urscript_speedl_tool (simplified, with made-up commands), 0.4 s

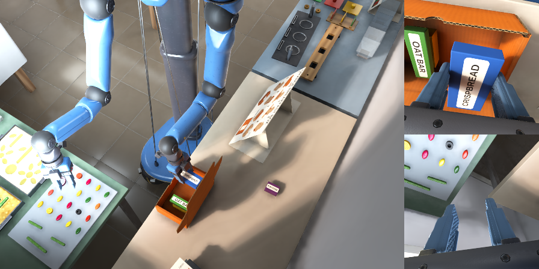R -540 1199 457, 6 94 -34, 99 0 17, 40. L -104 1381 570, 24 96 -15, 55 -1 84, 56. Base. Camera 1507, -2 87 49, 100 2 0

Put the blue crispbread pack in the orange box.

right: speedl(in_tool([0.000, 0.000, 0.000, 0.00, 0.00, 0.00]), a=5)
right: rq_move(147)
left: speedl(in_tool([-0.008, -0.012, 0.014, -0.03, 0.03, -0.07]), a=5)
left: rq_move(118)
set_base([0.000, 0.000, 0.000])
